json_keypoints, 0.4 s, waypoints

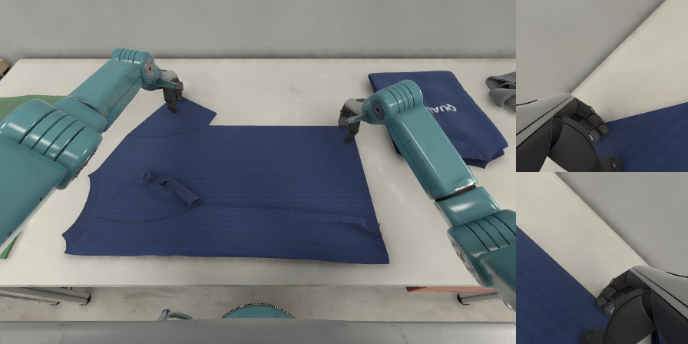R 611 -244 816, 0 0 -100, 100 -1 0, 36, tips 15 21 124, 21 72 125, 4 71 125. L 725 251 816, 0 0 -100, -100 0 0, 35, tips 15 -21 124, 21 -71 125, 4 -72 125. Base. Head 0 57. Camera 143 0 1332, 54 0 -84, 0 -100 0
{"right": {"points": [610.8, -244.6, 935.7, 583.0, -244.2, 815.7, 638.6, -244.6, 815.7], "thumb": [15.0, 21.0, 124.3], "index": [21.1, 71.9, 125.3], "middle": [3.8, 71.3, 124.8]}, "left": {"points": [724.7, 251.5, 935.7, 697.6, 251.6, 815.6, 752.9, 251.4, 815.8], "thumb": [15.0, -21.3, 124.4], "index": [21.2, -71.4, 125.0], "middle": [4.0, -71.8, 125.2]}, "base": [0.0, 0.0, 0.000], "head": [0.001, 1.000]}

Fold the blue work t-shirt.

{"right": {"points": [609.0, -244.5, 932.8, 585.7, -244.2, 812.8, 631.9, -244.6, 812.7], "thumb": [16.0, 29.2, 123.3], "index": [21.1, 66.6, 124.3], "middle": [3.8, 69.0, 124.2]}, "left": {"points": [723.1, 252.4, 931.7, 700.0, 252.6, 811.7, 746.6, 252.4, 811.7], "thumb": [15.9, -29.2, 123.4], "index": [21.2, -67.2, 125.0], "middle": [4.0, -69.4, 125.1]}, "base": [0.1, 0.0, 0.000]}
